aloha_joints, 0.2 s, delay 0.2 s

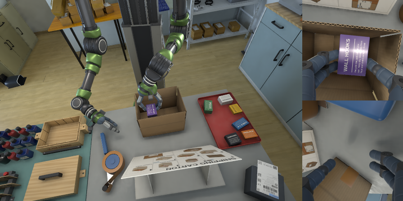R joints 13 2 63 85 -68 88, 488 -118 839, 12 63 -77, -63 -55 -55, 60, tips 0 -40 146, 12 38 147, -12 38 146. L joints -14 -15 118 30 -73 112, 430 100 978, 25 6 -97, 25 -97 0, 43, tips 0 30 145, 12 -30 147, -12 -30 146. Torso joints 782. Base. Camera 861 217 1611, -59 -15 -79, -11 99 -11
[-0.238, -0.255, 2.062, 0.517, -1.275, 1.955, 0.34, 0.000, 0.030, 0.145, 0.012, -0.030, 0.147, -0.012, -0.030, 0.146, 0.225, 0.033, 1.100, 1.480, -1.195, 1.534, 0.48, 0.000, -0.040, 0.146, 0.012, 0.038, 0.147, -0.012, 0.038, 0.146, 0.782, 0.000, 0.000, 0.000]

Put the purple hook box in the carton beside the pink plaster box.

[-0.238, -0.252, 1.746, 0.593, -1.006, 1.773, 0.22, 0.000, 0.019, 0.143, 0.012, -0.021, 0.145, -0.012, -0.022, 0.144, 0.225, 0.034, 1.100, 1.480, -1.195, 1.533, 0.48, 0.000, -0.039, 0.146, 0.012, 0.039, 0.147, -0.012, 0.038, 0.146, 0.782, 0.000, 0.000, 0.000]
